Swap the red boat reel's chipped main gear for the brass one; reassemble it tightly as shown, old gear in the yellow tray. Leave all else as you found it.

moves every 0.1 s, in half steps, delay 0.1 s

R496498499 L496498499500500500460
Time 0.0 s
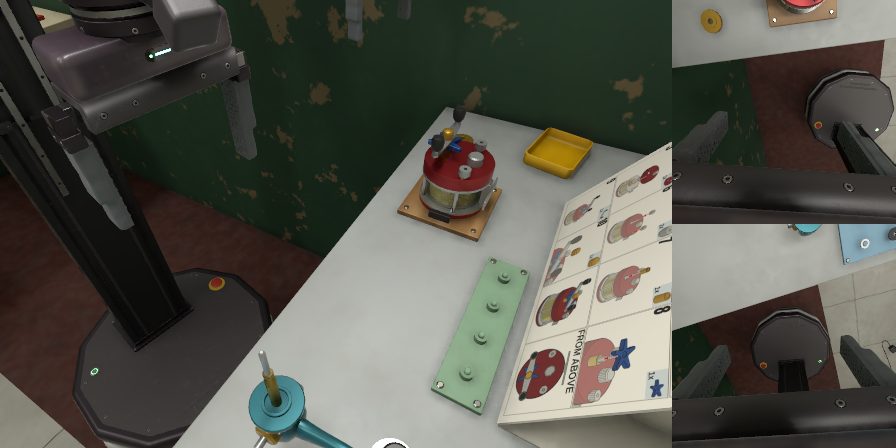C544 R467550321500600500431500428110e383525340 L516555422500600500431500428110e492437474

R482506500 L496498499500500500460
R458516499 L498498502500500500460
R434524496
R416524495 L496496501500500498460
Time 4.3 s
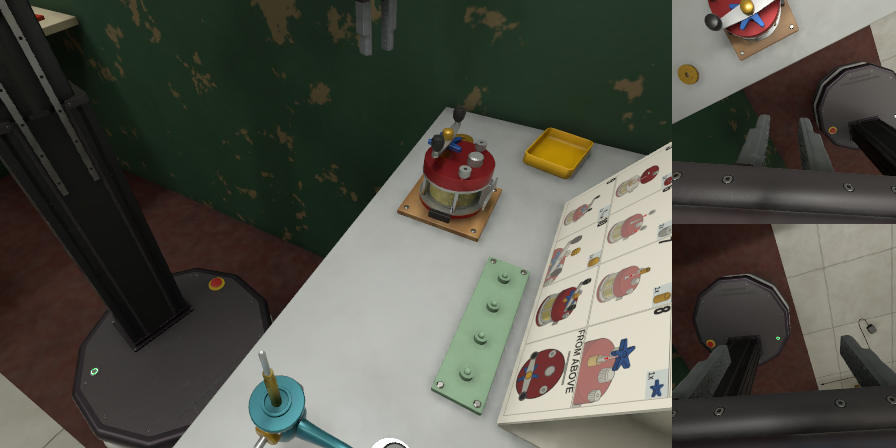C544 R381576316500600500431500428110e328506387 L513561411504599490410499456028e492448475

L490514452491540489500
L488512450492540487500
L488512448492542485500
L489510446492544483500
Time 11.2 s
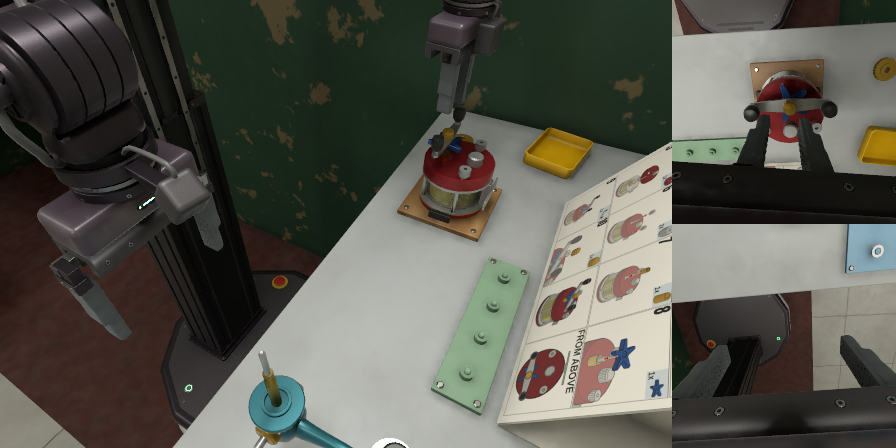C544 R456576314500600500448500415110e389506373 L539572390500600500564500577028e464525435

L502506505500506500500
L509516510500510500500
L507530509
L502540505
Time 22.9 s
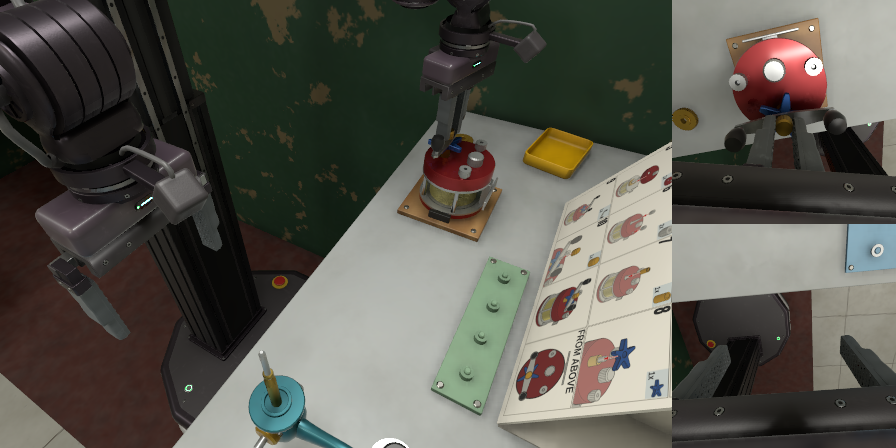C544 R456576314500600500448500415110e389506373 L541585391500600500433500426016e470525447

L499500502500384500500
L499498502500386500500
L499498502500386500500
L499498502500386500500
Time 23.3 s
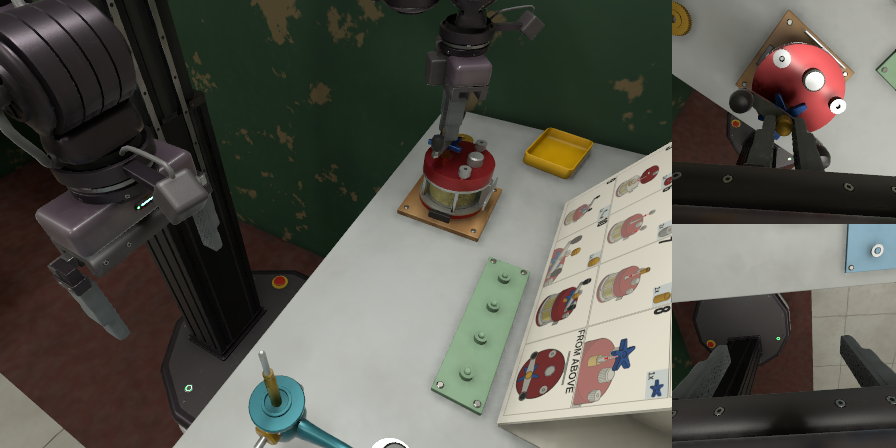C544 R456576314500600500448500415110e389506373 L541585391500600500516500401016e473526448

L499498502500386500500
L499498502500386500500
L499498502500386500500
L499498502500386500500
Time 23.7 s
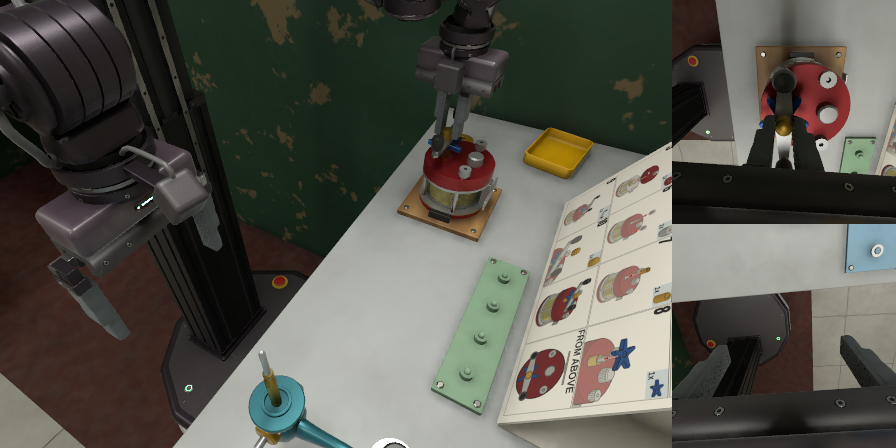C544 R456576314500600500448500415110e389506373 L541585391500600500587500450016e478527448

L499498502500386500500
L499498502500386500500e512502496
L499498502500386500500e496500499
L497498501500386500500e497500501
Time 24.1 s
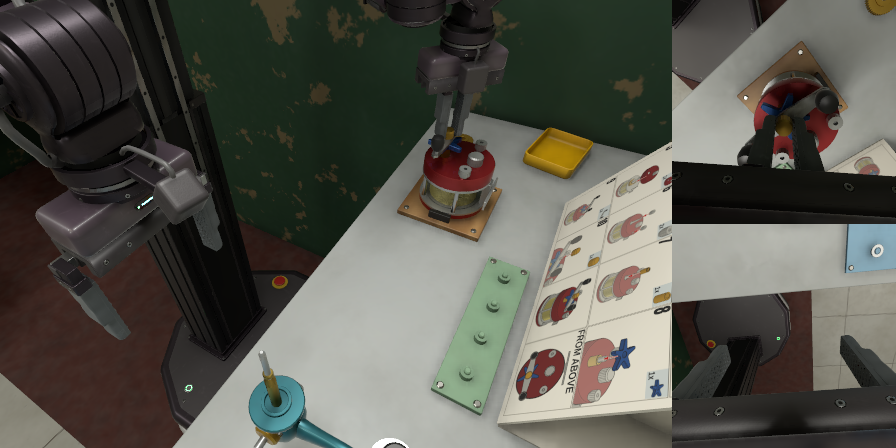C544 R456576314500600500448500415110e389506373 L541585391500600500593500536016e483527447

L497498501500386500500e504502501
L497498501500394500512e506502502
L497498501500434500500
L497498501500478500500
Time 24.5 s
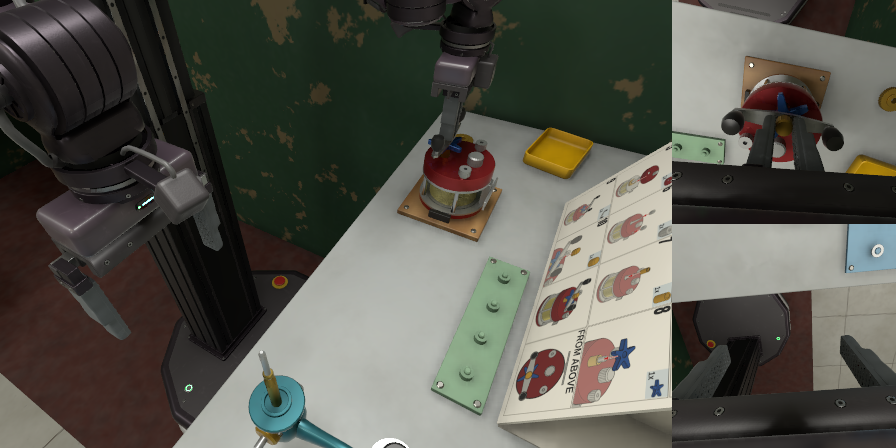C544 R456576314500600500448500415110e389506373 L541585391500600500536500593023e483527447

hold
L499500502
hold
hold
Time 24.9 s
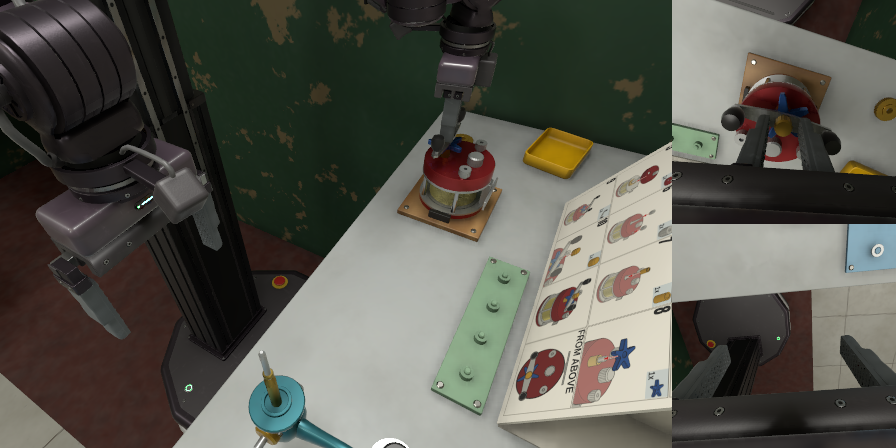C544 R456576314500600500448500415110e389506373 L541585391500600500535500594028e483527447

hold
L498498499500550500500
L498498499500598500500
L497498501498614499500
L497500501498614499500
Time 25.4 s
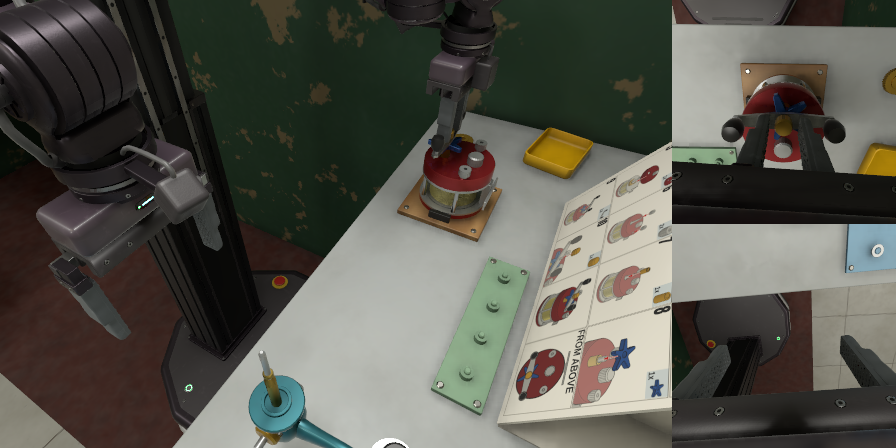C544 R456576314500600500448500415110e389506373 L541585391500600500574500567028e479527448

L497500501501614498500
L498498499501614498500
L500498500500614500500
L497498501499614502500
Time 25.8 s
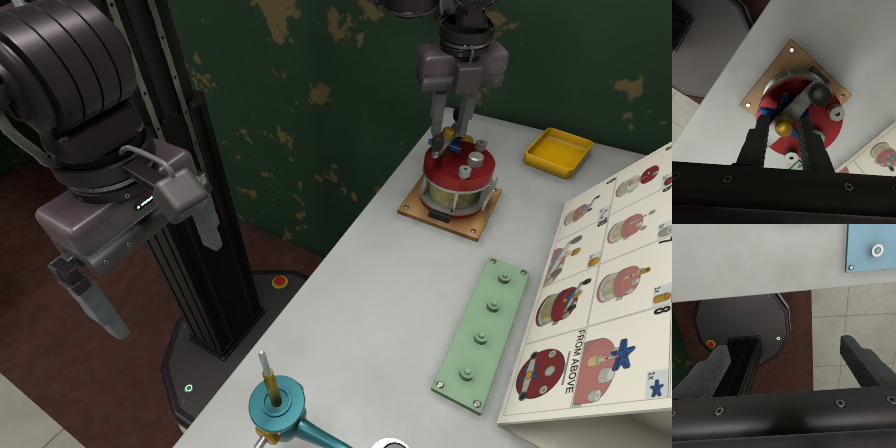C544 R456576314500600500448500415110e389506373 L540585391500600501599500484028e475526449

L497498501500614500500
L497500501498614499500
L500500500500614500500
L500500500500614500500
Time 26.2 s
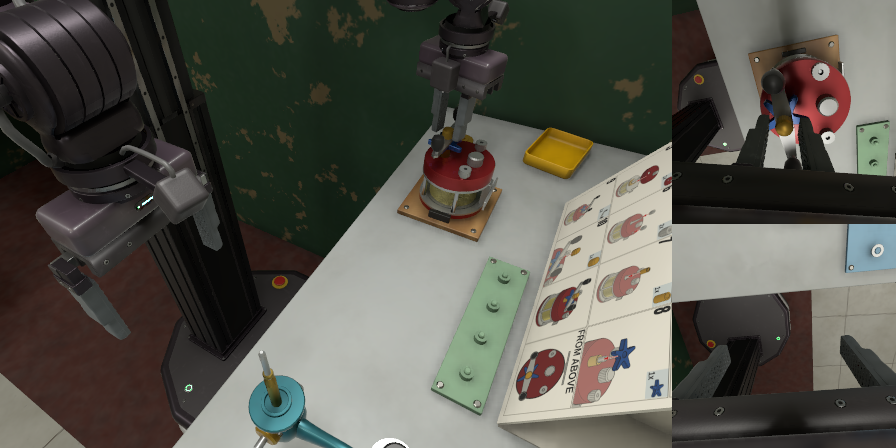C544 R456576314500600500448500415110e389506373 L540585391500600500559500419028e471525448

L499498502500614500500
L497498501500614500500
L497500501500614500500
L498500499500614500500
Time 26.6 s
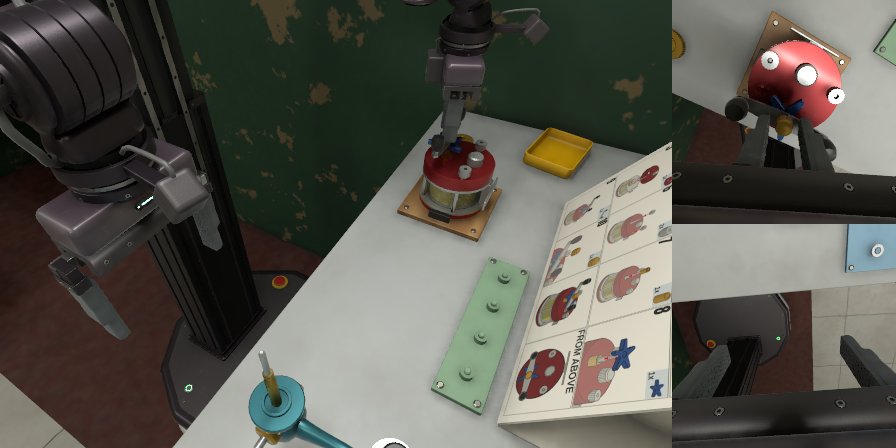C544 R456576314500600500448500415110e389506373 L541585391500600500474500403028e469525447

L500498500500614500500
L499498502500614500500
L497500501500614500500
L498500499500614500500
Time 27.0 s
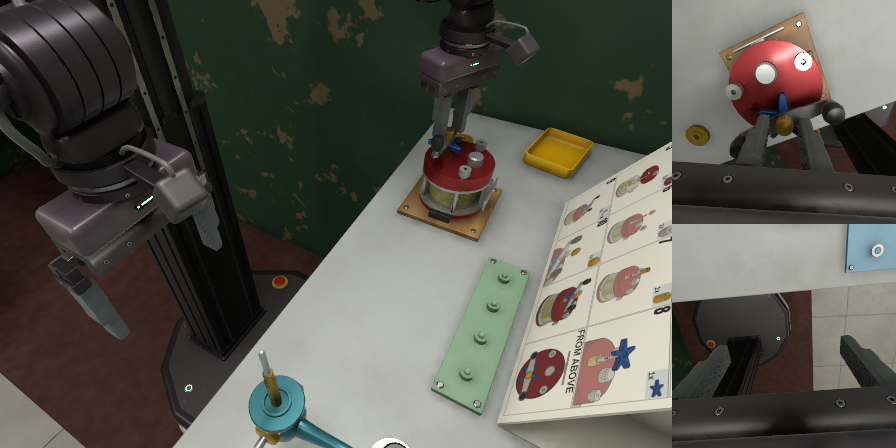C544 R456576314500600500448500415110e389506373 L541585391500600500409500459028e468526443

L500498500500614500500e511506470
L499498502500614500500
L497500501500614500500
L498500499500614500500
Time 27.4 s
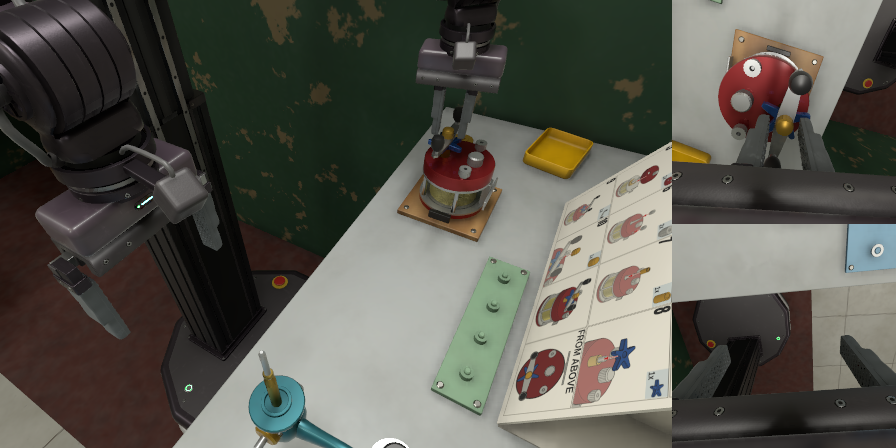C544 R456576314500600500448500415110e389506373 L541585391500600500416500554028e471527436

L500498500501614498500e511504481
L497500501500614500500e505502493
L497498501500614500500e499500497
L497498501500614500500e501500498
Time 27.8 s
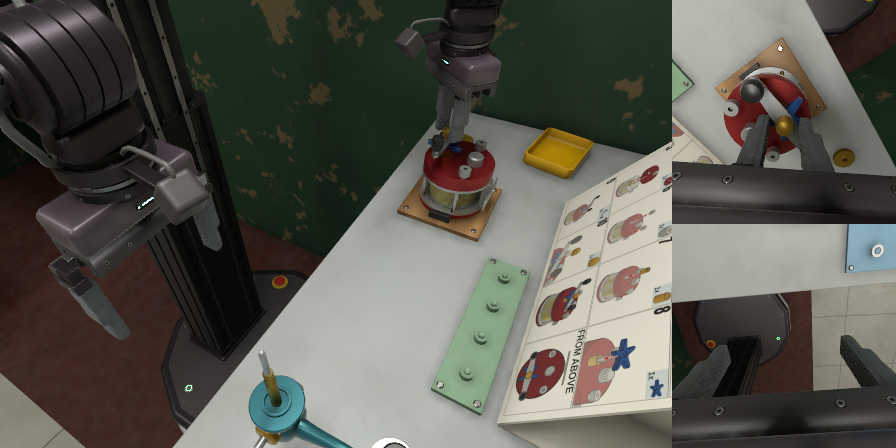C544 R456576314500600500448500415110e389506373 L541585391500600500478500598028e472527434

L497498501501616498500e500500500
L499498502500606500472e500500500
L499500502500566500500
hold
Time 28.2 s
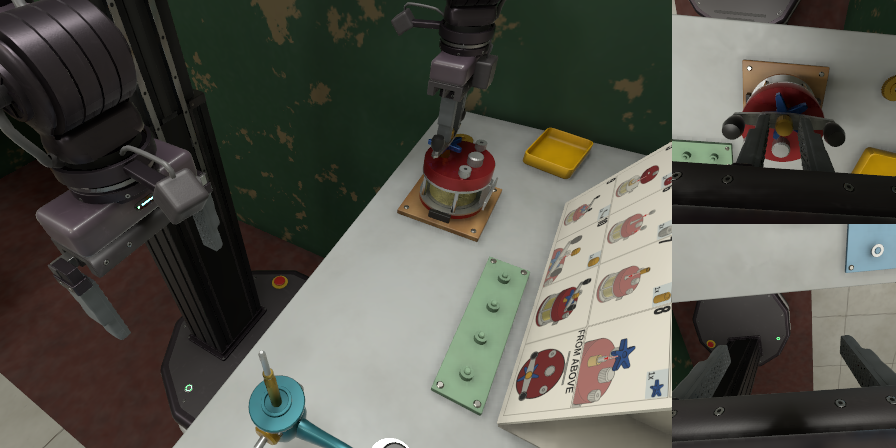C544 R456576314500600500448500415110e389506373 L541585391500600500560500580028e472527434

hold
L497498501500500500500
hold
hold
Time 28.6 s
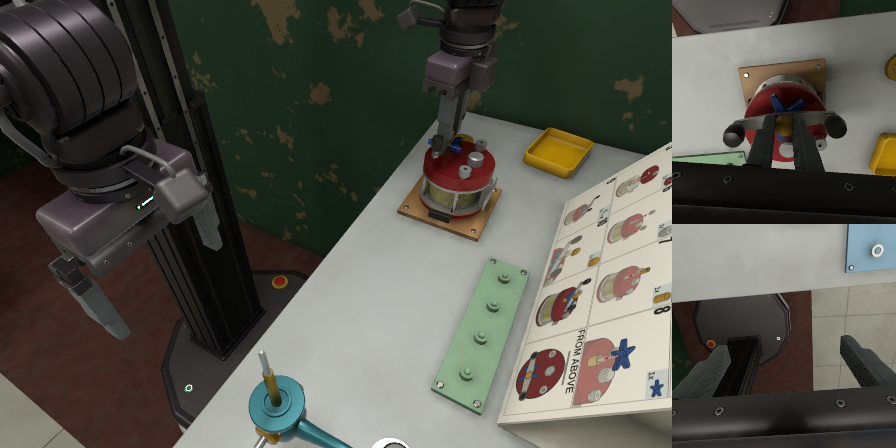C544 R456576314500600500448500415110e389506372 L541585391500600500568500574016e472527434

hold
L497498501500450500500
L497498501500400500500
L497498501500386500500
L497498501500384500500
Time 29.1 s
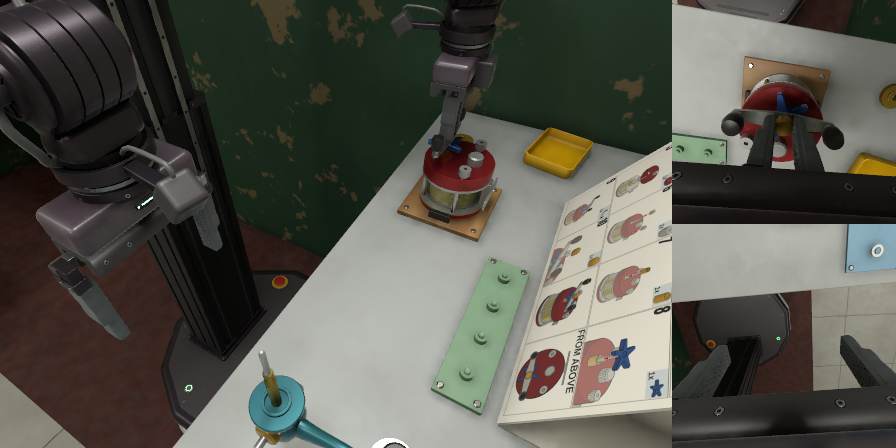C544 R456576314500600500448500415110e389506373 L541585391500600500525500597016e471527438

L497498501500384500500
L497498501500384500500
L497498501500386500500
L497496501500386500500
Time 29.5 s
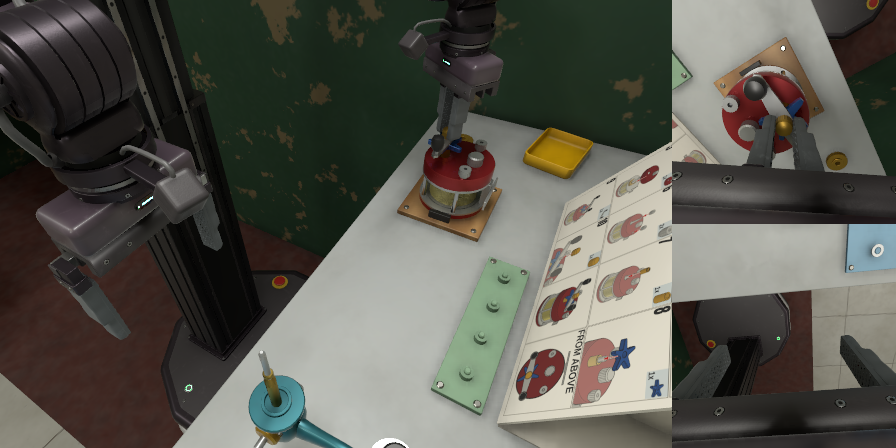C544 R456576314500600500448500415110e389506372 L541585391500600500450500587016e469526442

L498496499500386500500
L498496499498384499500
L498496499498386499500
L498496499500386500500
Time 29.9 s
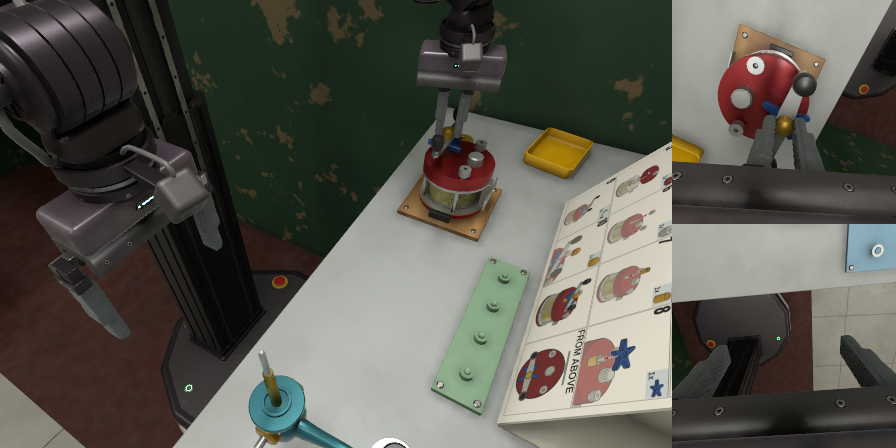C544 R456576314500600500448500415110e389506372 L541585391500600500401500515016e469525445

L498496499500386500500
L498496499500386500500
L500496500500386500500
L500496500498386499500
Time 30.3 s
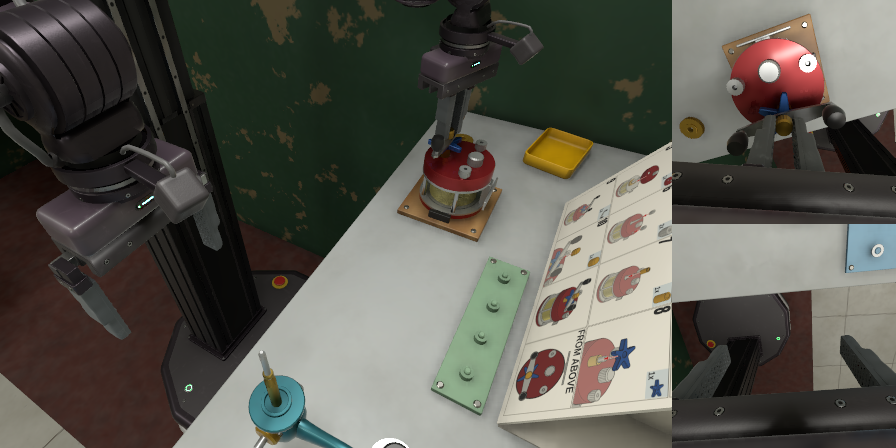C544 R456576314500600500448500415110e389506372 L540585391500600500426500433016e470525448

L500496500498386499500
L500496500500386500500
L500496500500386500500
L500496500498386499500
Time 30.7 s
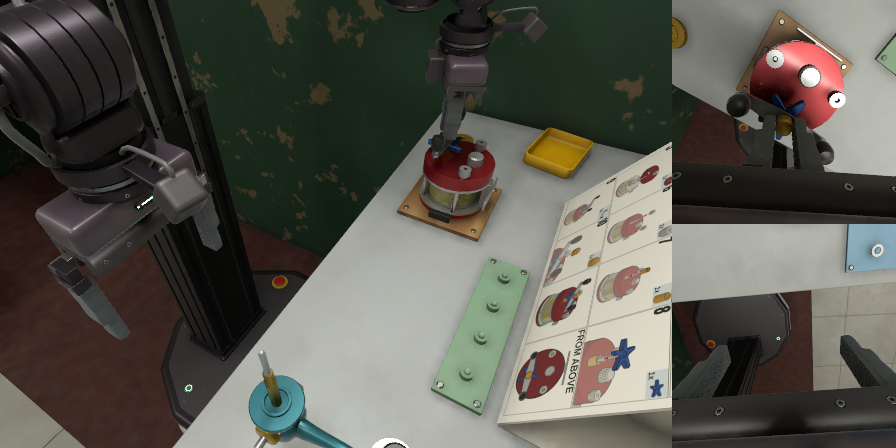C544 R456576314500600500448500415110e389506372 L540585391500600500505500400016e473526449

L499496502500386500500
L499496502500386500500
L499494502500384500500e534506499
L499494502500384500500
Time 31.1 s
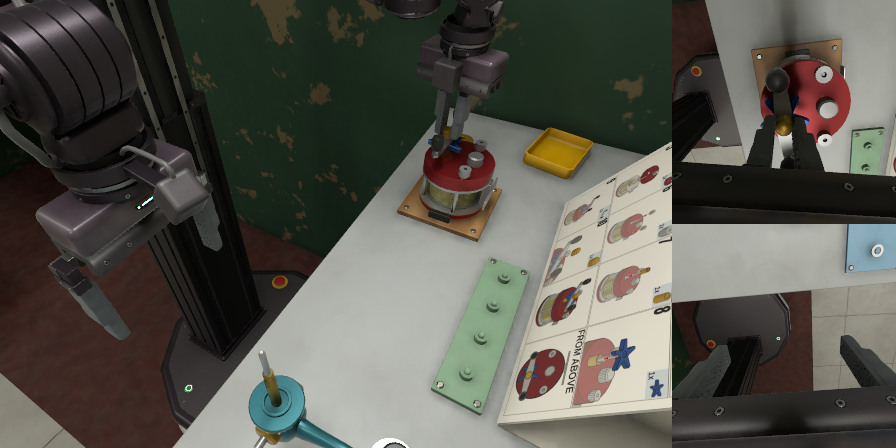C544 R456576314500600500448500415110e389506372 L540584391500600500587500450016e480527448

L499494502500386500500e527502501
L499494502500386500500e514500503
L497494501501386498500e509500505
L497496501501386498500e505500504
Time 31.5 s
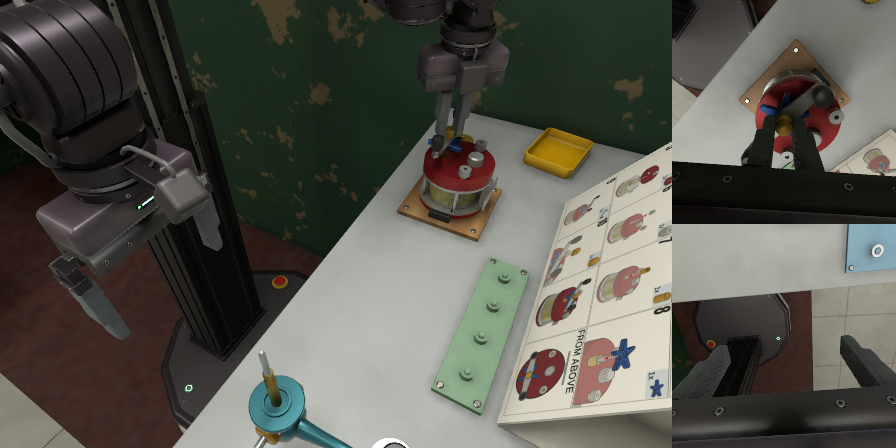C544 R456576314500600500448500415110e389506373 L541584391500600500597500526016e483527448

L499498502500386500500e502500501
L499498502500394500500
L497500501500436500500e504502501
L497500501500478500500
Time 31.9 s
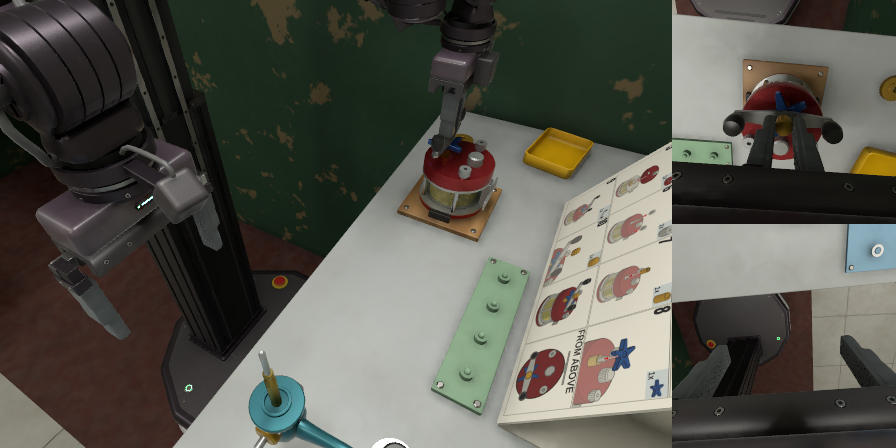C544 R456576314500600500448500415110e389506372 L541583391500600500539500592016e485527449

hold
hold
L497480501500530500500
L497462497500562500500
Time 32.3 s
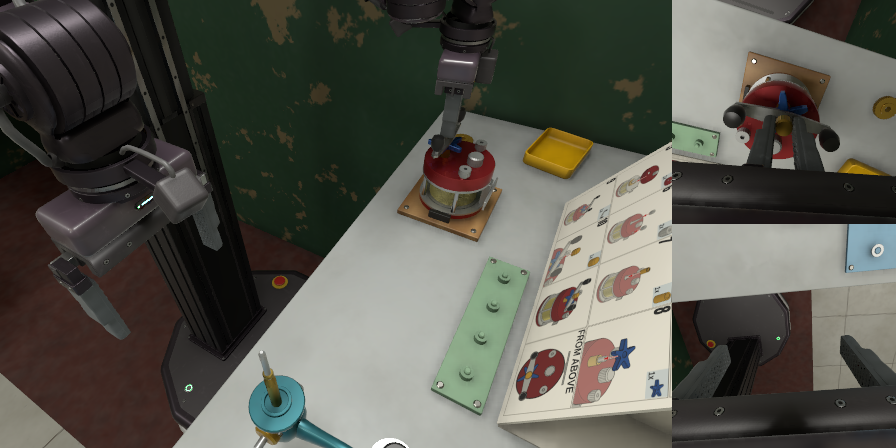C544 R456576314500600500448500415110e389506373 L541583391500600500538500593016e486527451

L492458480500586500500
L480464459499604502500
L470482436500612500500
L464504417498612499500
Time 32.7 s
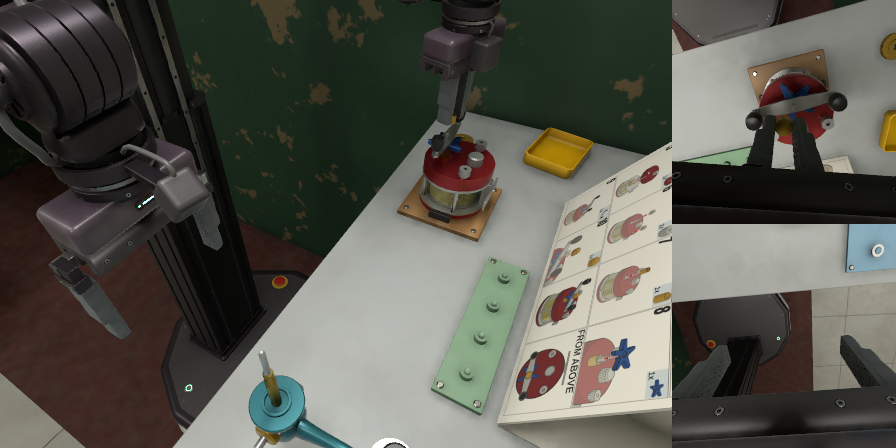C544 R456576315500600500448500415110e389506373 L539576387500600500584500555016e490526454

L462522410498612499500
L462530410500612500500
L462538415500612500500
L465544420497612501500
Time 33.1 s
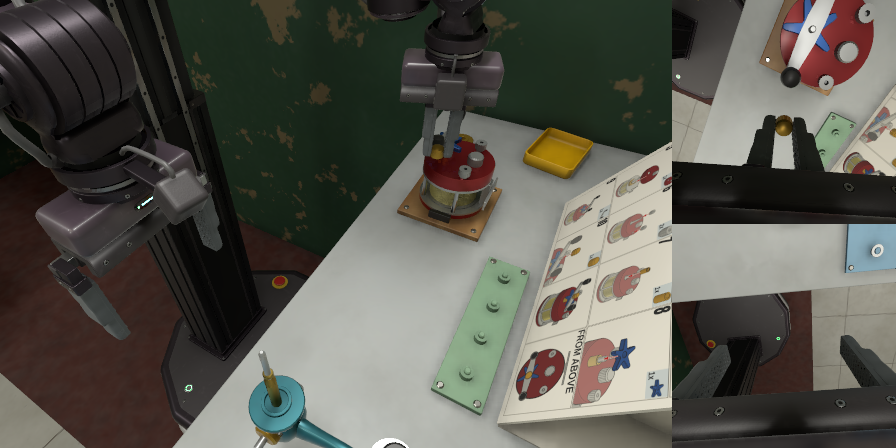C544 R456576314500600500448500415110e389506372 L531579368501600501596500471016e490528444

L466550422497612501500
L467556425497612501500
L470562428497612501500
L472568435498612499500
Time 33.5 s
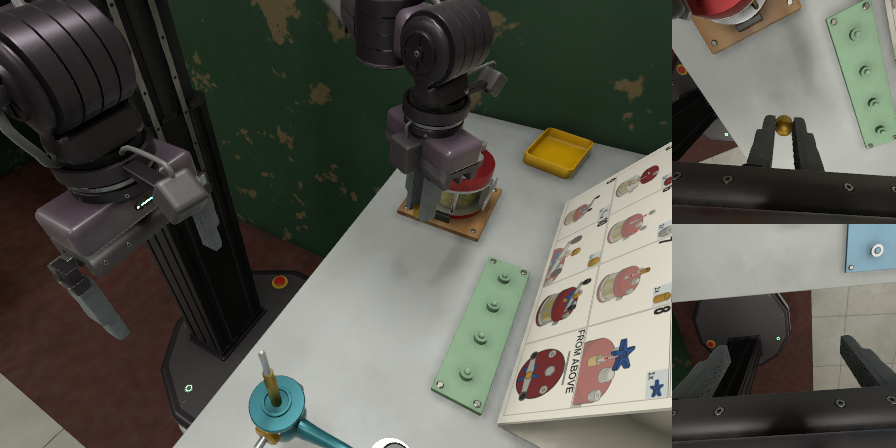C544 R456576314500600500448500415110e389506373 L523591350500600501539500408016e488529432

L476574447498612499500
L480576459499612502500
L487564476499612502500
L494548492499608502500
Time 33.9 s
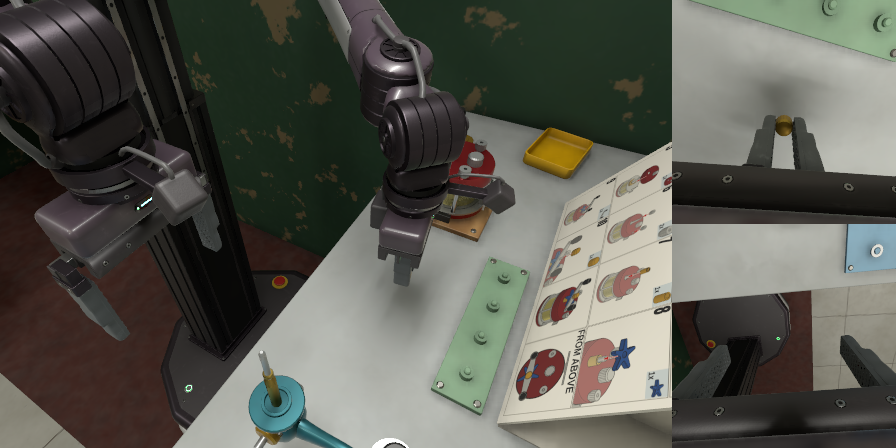C544 R456576314500600500448500415110e389506373 L518609337501600501444501417016e496527419

L498534499499592502500
L499522502497570501500e538490488
L499514502498538499500e526494492
L499508502500512500512
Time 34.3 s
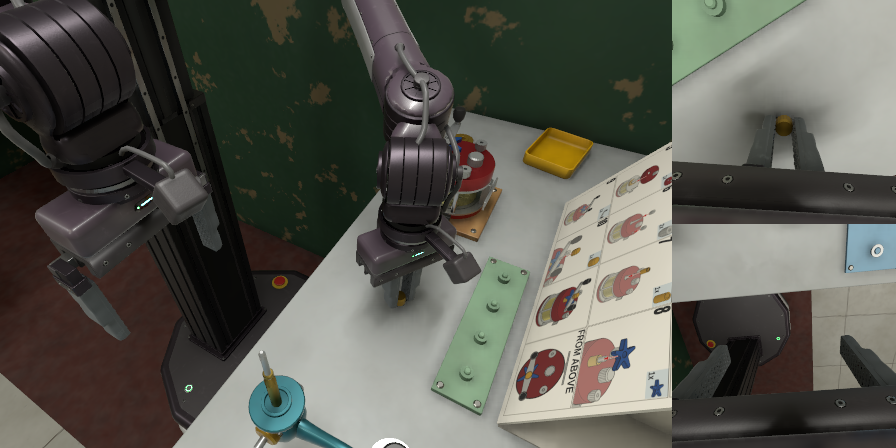C544 R456576314500600500448500415110e389506373 L518615336500600500407500463016e502526417

hold
L499500502500498500500
hold
hold
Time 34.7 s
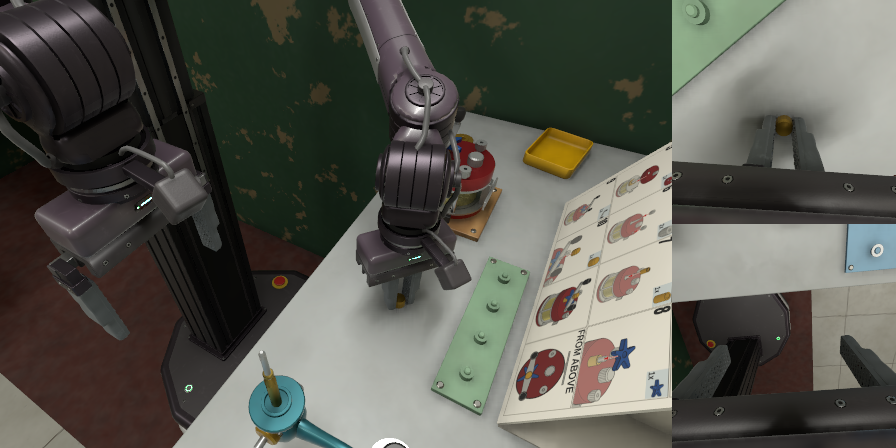C544 R456576314500600500448500415110e389506373 L518617336500600500405500469016e503526416

hold
hold
hold
L499486502500514500500
L499474502500530500500
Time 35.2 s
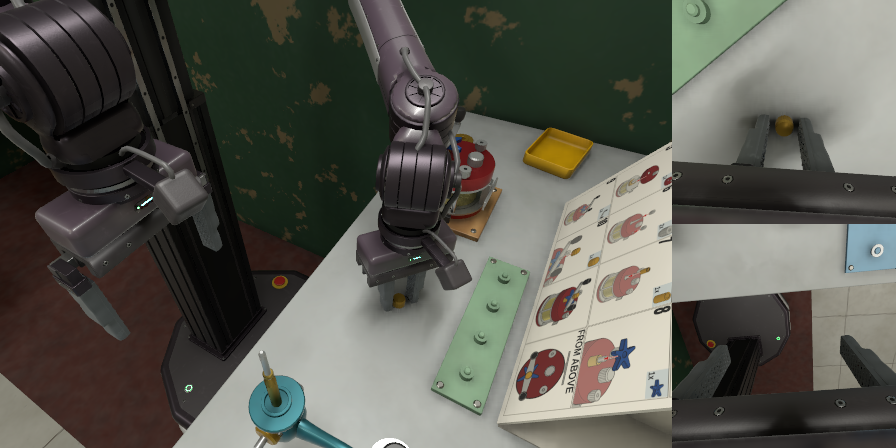C544 R456576314500600500448500415110e389506373 L518617336500600500405500468028e503526416

L502466501500540500500
L501464503500544500500
L499476502500530500500e492502506
Le473506505
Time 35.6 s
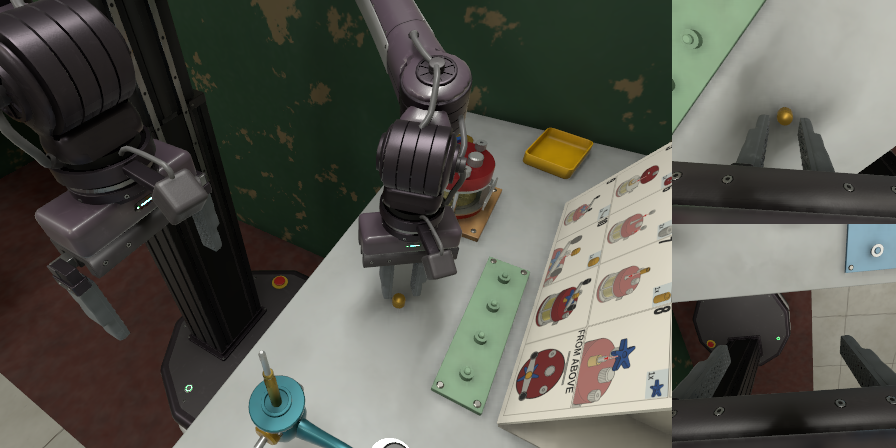C544 R456576314500600500448500415110e389506373 L518609336501600500400501499028e504526418

Le468508506
L497500501500500500500e469506504
Le471504503
Le474504501
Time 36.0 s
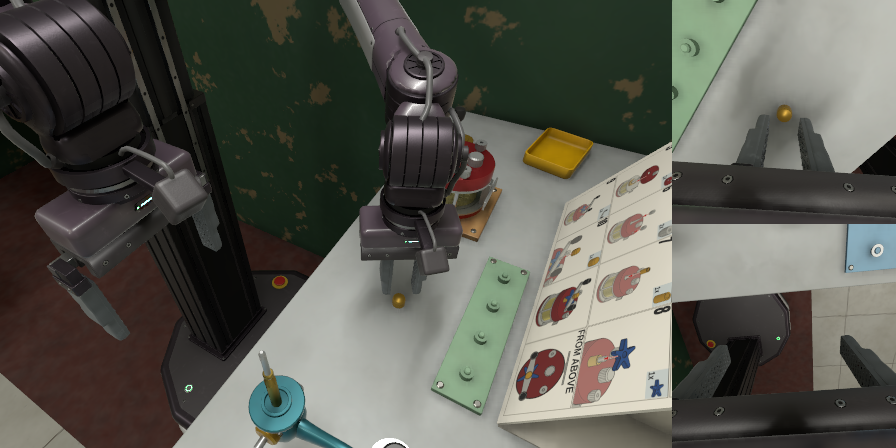C544 R456576314500600500448500415110e389506373 L518609336500600500400500501028e498527419

Le475504500
L500482506500512500504
L502452511500534500500
L512432527499550497500
